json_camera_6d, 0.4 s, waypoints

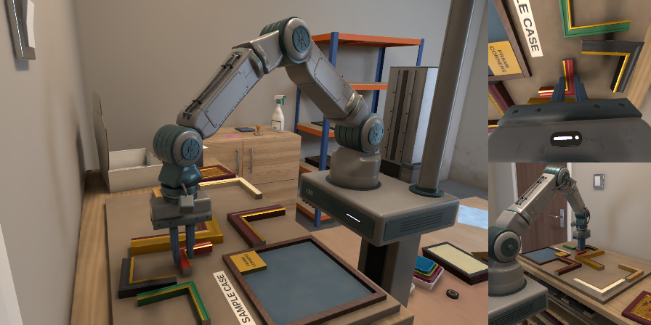R -123 182 637, -2 96 29, -92 10 -38, 17. Base. Camera 404, 2 -96 -28
{"arm": {"position": [-0.123, 0.182, 0.637], "rotation": [0.389, 0.272, -0.880, -0.921, 0.097, -0.377], "gripper": 0.017}, "base": [0.000, 0.000, 0.000]}

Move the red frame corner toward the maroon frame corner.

{"arm": {"position": [-0.115, 0.150, 0.627], "rotation": [0.282, 0.281, -0.917, -0.959, 0.065, -0.275], "gripper": 0.000}, "base": [0.000, 0.000, 0.000]}
